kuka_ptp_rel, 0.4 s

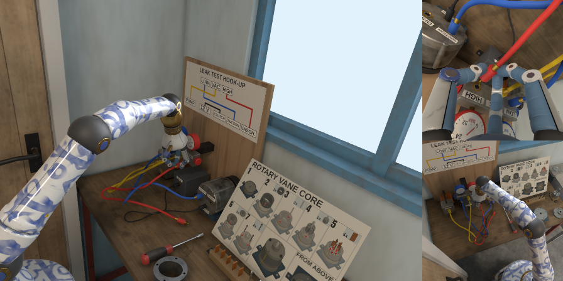R joints 9 37 27 62 -19 70 -75, 668 60 983, 24 2 -97, -1 100 2, 11, tips 0 -17 145, 11 9 144, 0 9 141. Torso joints 419. Base. Camera -35 -638 1536, 72 56 -41, 65 -75 10

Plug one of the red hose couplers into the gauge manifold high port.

PTP_REL {A1 -1.70, A2 2.47, A3 -0.77, A4 -4.78, A5 -0.36, A6 2.57, A7 1.71}
GRIP(25.3)
